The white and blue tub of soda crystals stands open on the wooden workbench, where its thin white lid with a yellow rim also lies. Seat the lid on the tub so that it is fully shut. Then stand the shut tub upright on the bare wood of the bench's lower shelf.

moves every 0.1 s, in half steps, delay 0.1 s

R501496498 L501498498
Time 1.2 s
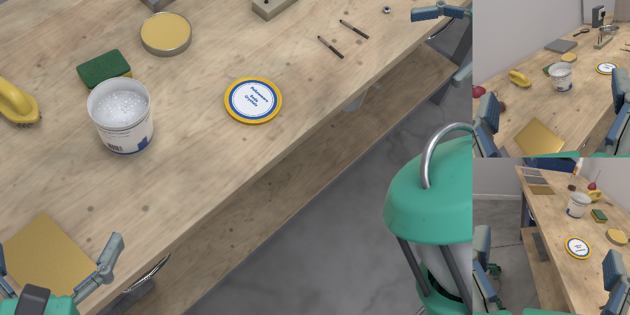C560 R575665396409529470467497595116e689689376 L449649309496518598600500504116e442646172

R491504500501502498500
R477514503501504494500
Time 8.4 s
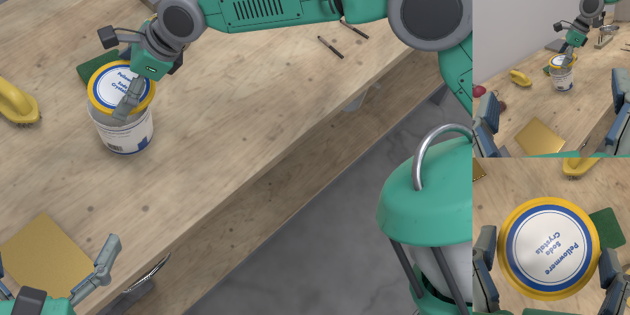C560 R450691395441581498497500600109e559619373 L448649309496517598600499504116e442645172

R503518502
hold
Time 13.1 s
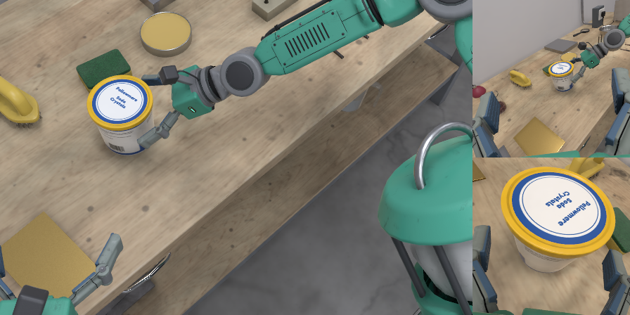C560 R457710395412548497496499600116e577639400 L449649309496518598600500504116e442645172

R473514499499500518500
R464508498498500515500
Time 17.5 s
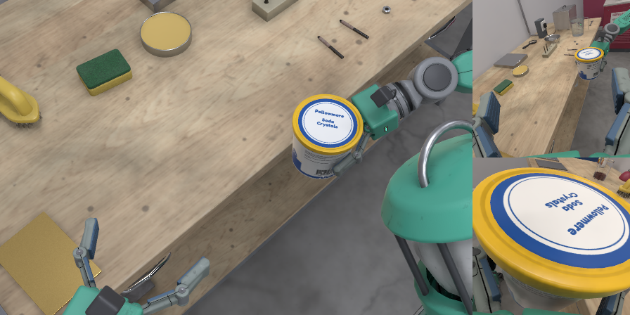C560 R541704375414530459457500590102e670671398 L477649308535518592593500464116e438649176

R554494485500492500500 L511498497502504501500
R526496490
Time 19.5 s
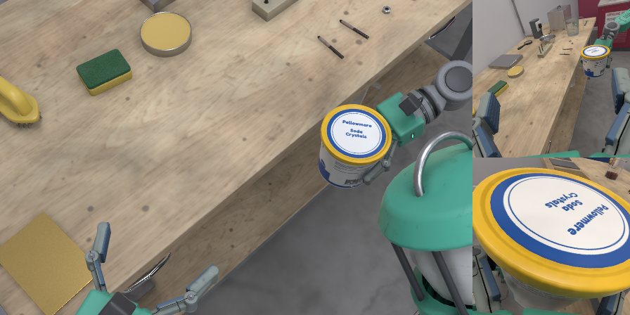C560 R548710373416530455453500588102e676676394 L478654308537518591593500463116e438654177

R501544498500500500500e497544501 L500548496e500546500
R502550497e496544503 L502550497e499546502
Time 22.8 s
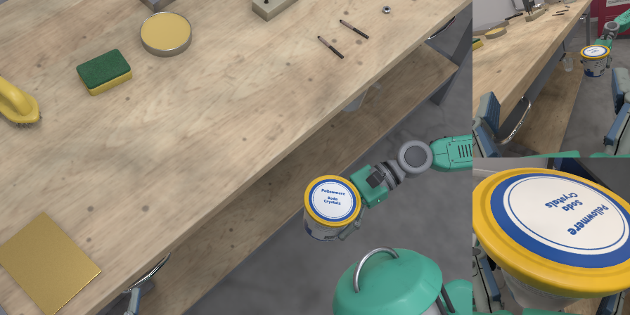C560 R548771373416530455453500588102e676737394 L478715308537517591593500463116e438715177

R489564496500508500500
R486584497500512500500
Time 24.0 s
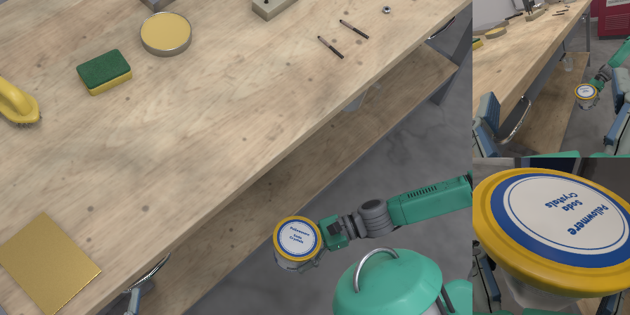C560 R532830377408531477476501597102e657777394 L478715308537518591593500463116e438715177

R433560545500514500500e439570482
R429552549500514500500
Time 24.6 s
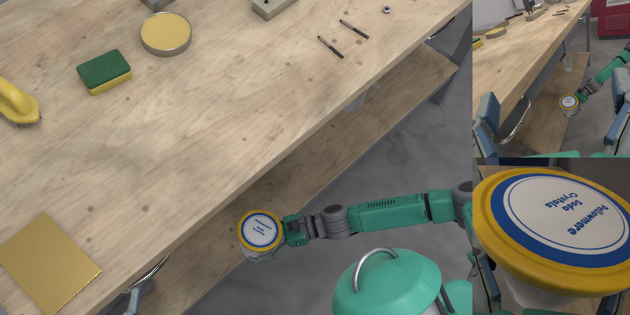C560 R510850392405530491491501600102e634795389 L478715308537518591593500463116e438715177

R426544555500514500500
R427542553500514500500
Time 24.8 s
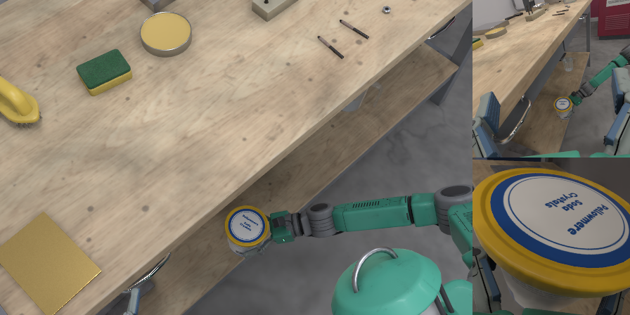C560 R502856398405530495495500600102e624799386 L478715308537518591593500463116e438715177

R434542548500512500500
R445542540500510500500
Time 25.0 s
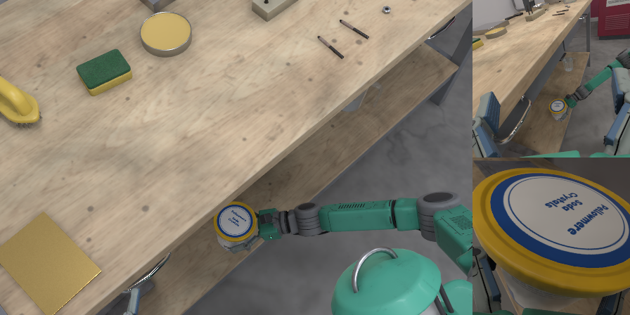C560 R496860402405530498499501600102e619801385 L478715308537518591593500463116e438715177

R464540528503508499500
R480538516
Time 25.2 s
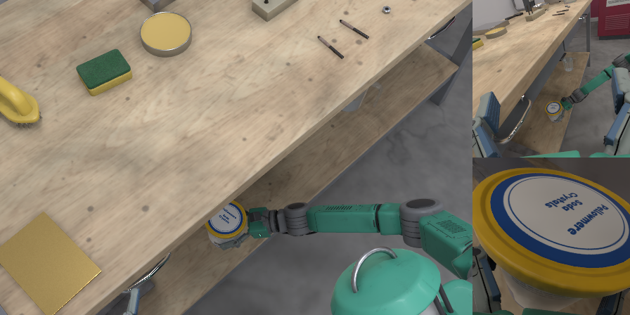C560 R489867407405530502503501600102e605804380 L478715308537517591593500463116e438715177

R491536509
R495532504
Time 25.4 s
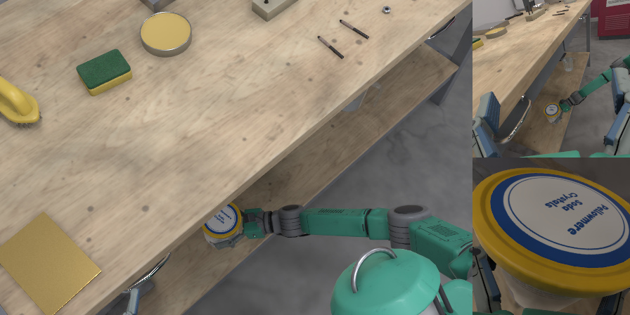C560 R488872408405531504504500600102e600805378 L478715308537517591593500463116e438715177

R500522500500500500500
R503512499
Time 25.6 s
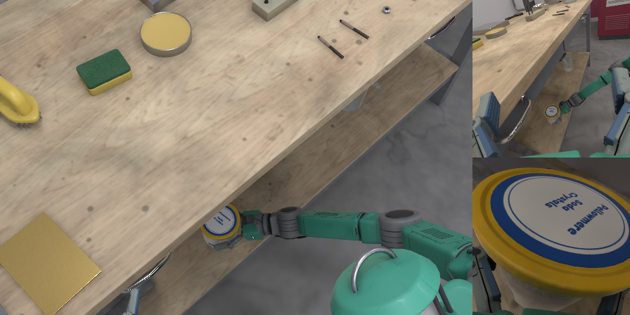C560 R487876409405531504504500600102e596805375 L478715308537517591593500463116e438715177

R500506500
R500506500
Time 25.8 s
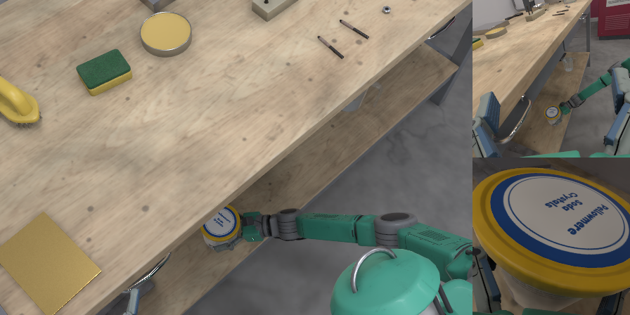C560 R487877409405531504504500600102e595806375 L478715308537517591593500463116e438715177

R501502498
hold
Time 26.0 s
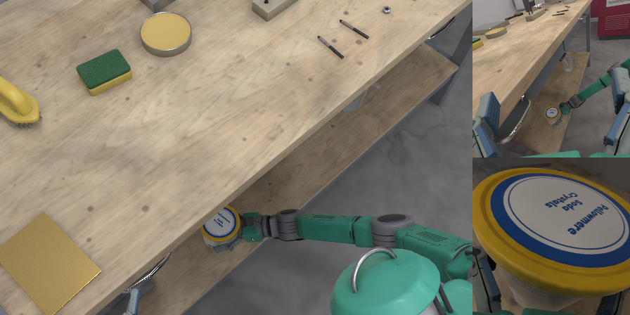C560 R487878409405530504504499600102e593806374 L478715308537517591593500463116e438715177

hold
R502496501
hold
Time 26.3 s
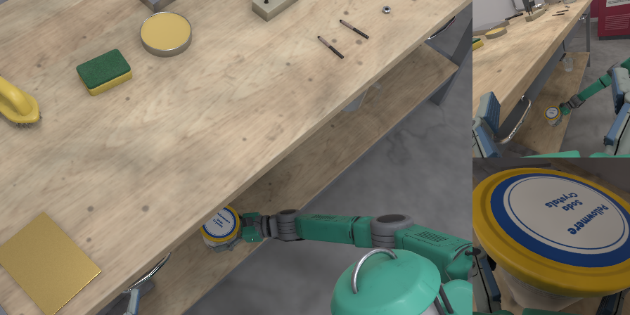C560 R487878409405531504504500600102e593805374 L478715308537517591593500463116e438715177

hold
hold
R501496498500500500513
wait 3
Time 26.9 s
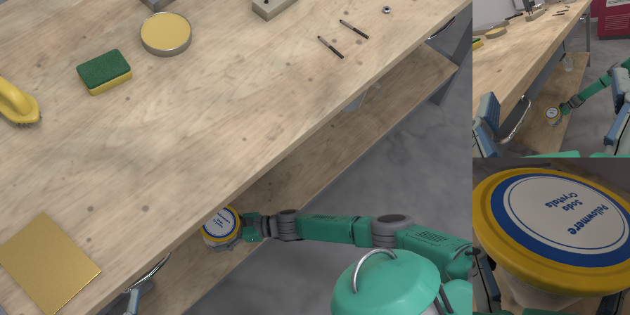C560 R487878409405531504504499600102e594806374 L478715308537517591593500463116e438715177

hold
R502498501
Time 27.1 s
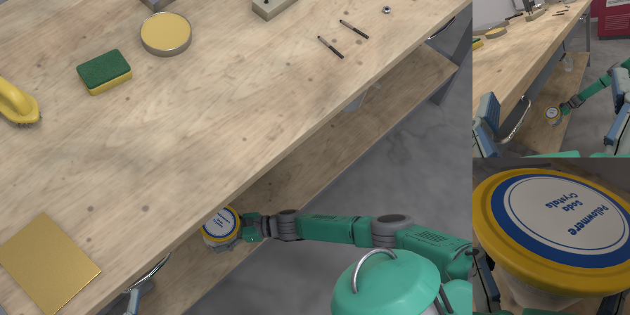C560 R487878408405531504504499600116e594806374 L478715308537517591593500463116e438715177

hold
hold
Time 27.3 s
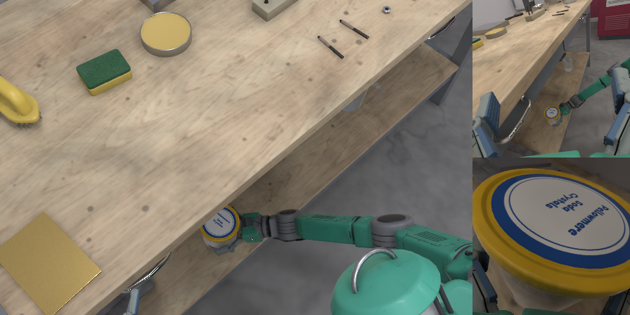C560 R487878409405531504504499600116e593805374 L478715308537517591593500463116e438715177

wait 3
R502496501
R502496501499500502500
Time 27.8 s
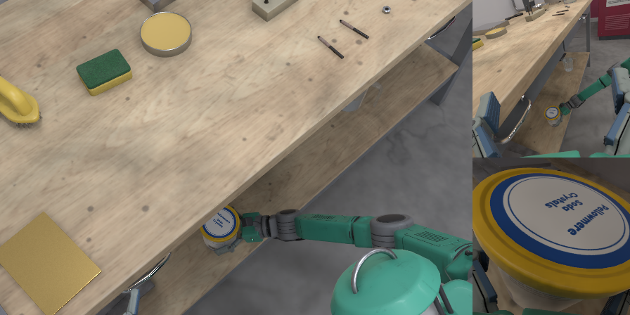C560 R487878409405531504504500600116e593805374 L478715308537517591593500463116e438715177

hold
hold
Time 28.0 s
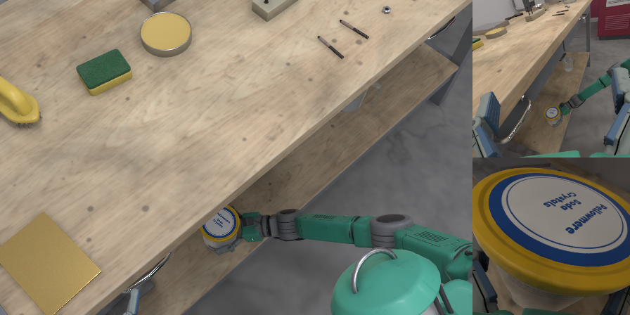C560 R487878409405530504504500600116e593805374 L478715308537517591593500463116e438715177

hold
R523496499
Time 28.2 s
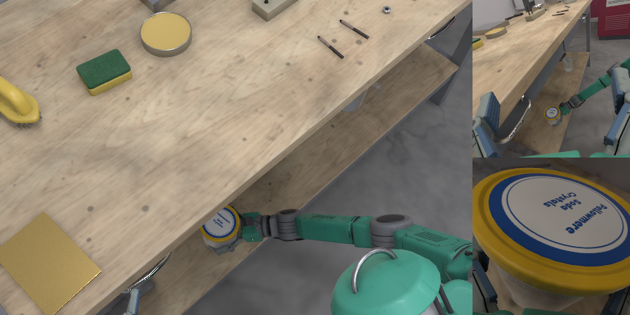C560 R487878409405530504504500600116e593805374 L478715308537517591593500463116e438715177

R547496499
R568494497
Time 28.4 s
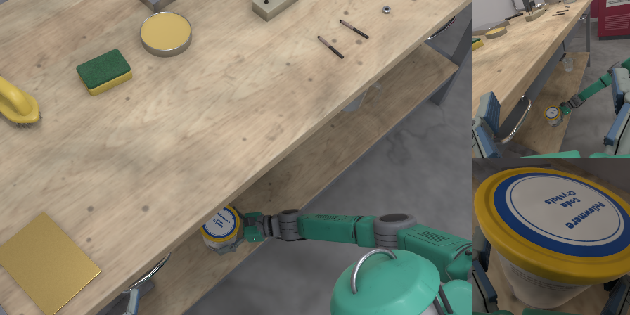C560 R492878409405531504504500600116e600806376 L478715308537517591593500463116e438715177

R575486496
R584476497
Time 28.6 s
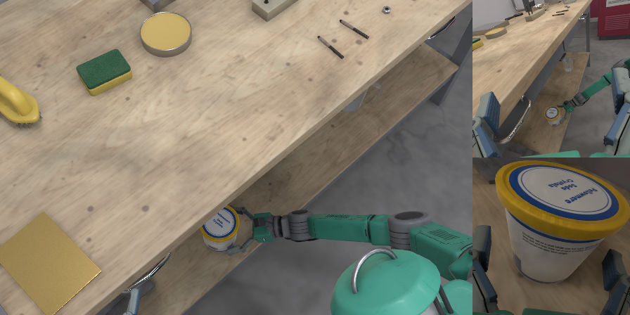C560 R500877408405531504504500600116e610807378 L478715308537517591593500463116e438715177

R587466496
R592458496
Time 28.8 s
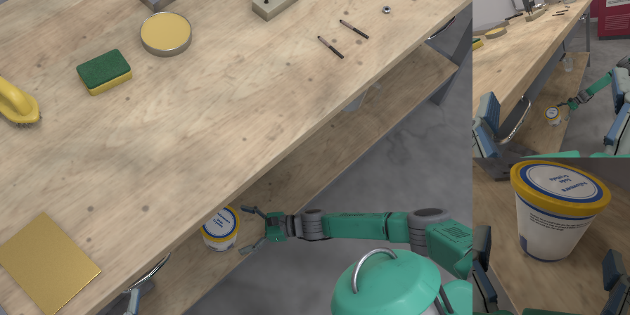C560 R509874408405531504504500600116e622806380 L478715308537517591593500463116e438715177

R589456497
R571462496
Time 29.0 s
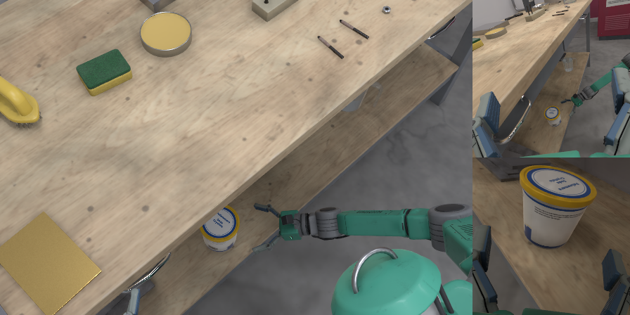C560 R518869407405531504504500600116e634803381 L478715308537517591593500463116e438715177

R548472497
R523486499
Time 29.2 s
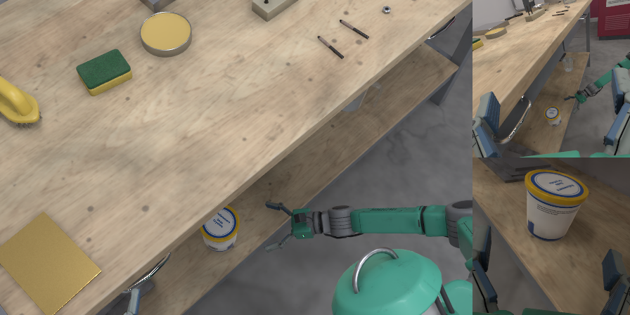C560 R524867407405531504504500600116e640800382 L478715308537517591593500463116e438715177

R507494499
hold
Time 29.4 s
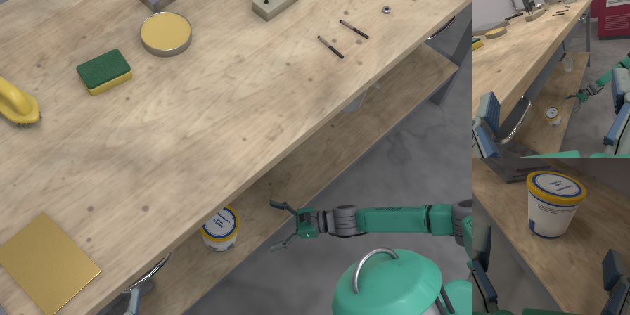C560 R525866407405530504504500600116e641800382 L478715308537517591593500463116e438715177

hold
hold
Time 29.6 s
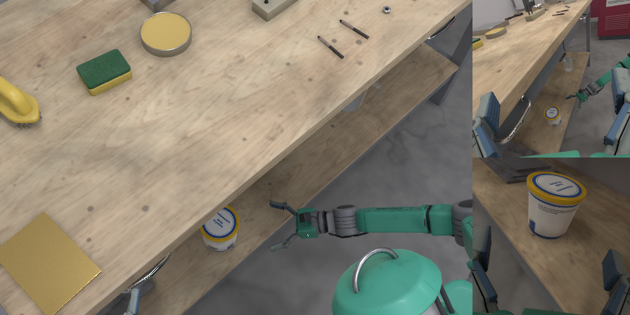C560 R525866407405530504504500600116e641800382 L478715308537517591593500463116e438715177

hold
hold
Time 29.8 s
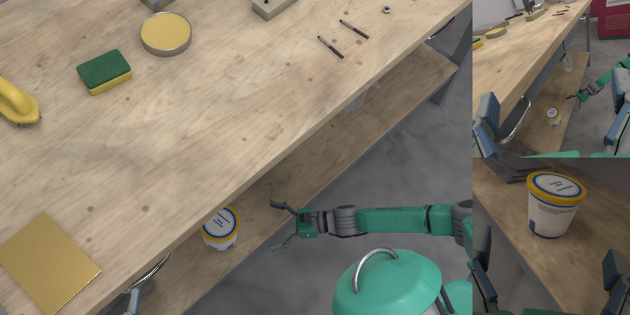C560 R525866407405530504504500600116e641800382 L478715308537517591593500463116e438715177

hold
hold
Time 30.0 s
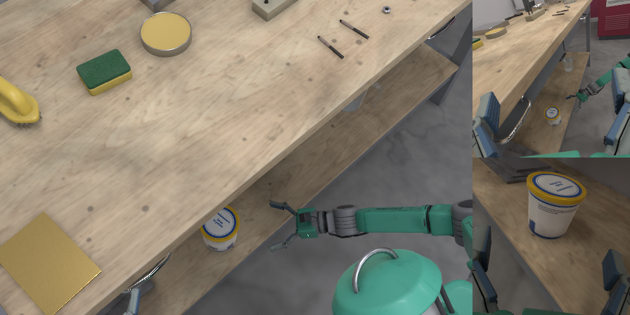C560 R525866407405530504504500600116e641800382 L478715308537517591593500463116e438715177

hold
hold
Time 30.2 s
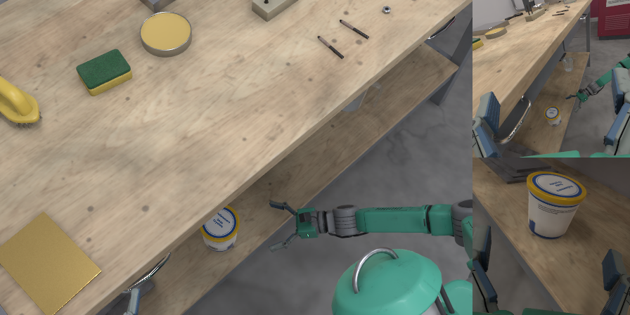C560 R525866407405530504504500600116e641800382 L478715308537517591593500463116e438715177

done
